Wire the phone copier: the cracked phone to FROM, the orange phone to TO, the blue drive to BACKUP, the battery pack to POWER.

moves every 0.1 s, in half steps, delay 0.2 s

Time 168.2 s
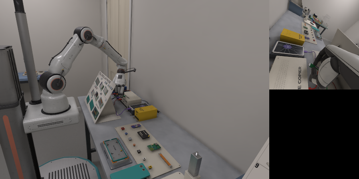C520 R476623546502600498494498400001t524551654i526583656m509564589r486561579l469560572e415503515

R479524504504464501500
R485526503503466502500
R490526503503472502500
R495526503503480500500
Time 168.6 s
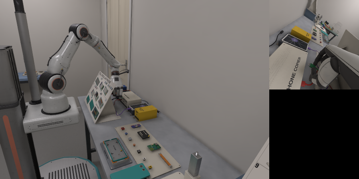C520 R470628548502600500522500402001t524551654i526583656m509564589r486561579l469560572e409499514

R500528503503490500500
R503530502500496500500
R503520500
hold
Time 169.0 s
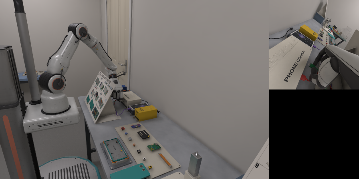C520 R469635549501600502537502407001t524551654i526583656m509564589r486561579l469560572e408500515

hold
hold
hold
R502498497503504502500
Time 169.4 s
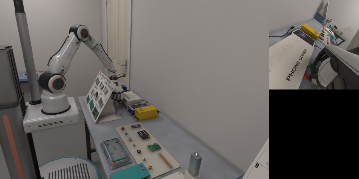C520 R470637549501600502538501407001t524551654i526583656m509564589r486561579l469560572e409501516

R506498499505506504500
R507498501
R507498501
R507498501
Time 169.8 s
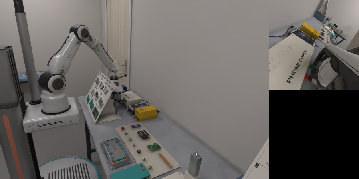C520 R470637549499600504535504406001t524551654i526583656m509564589r486561579l469560572e410501516

R507498501
R507498501
R507498501
hold
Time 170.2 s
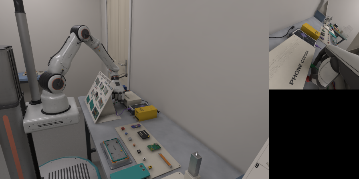C520 R472637550499600503535504406001t524551654i526583656m509564589r486561579l469560572e411502516

hold
hold
Rt504516492i504482490m500500501r499500500
Rt504521489i504478487
Ri504478486r500501500
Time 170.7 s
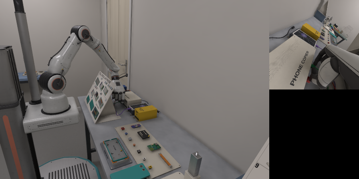C520 R473637550499600503535504406001t524551654i525583656m509564589r486561579l469560572e412502516

Rt504522489i502477486r500501500
R503498502502502501500
R503498502502504501500m500500499
R506498502503504500500
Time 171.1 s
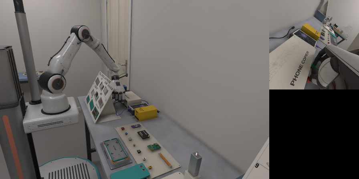C520 R473637550499600504535504406001t523551654i526582656m509564590r486561580l469560572e412502516

R508498503501506498500
R509498505500506500500
R509498505502504501500
R511498506502504501500
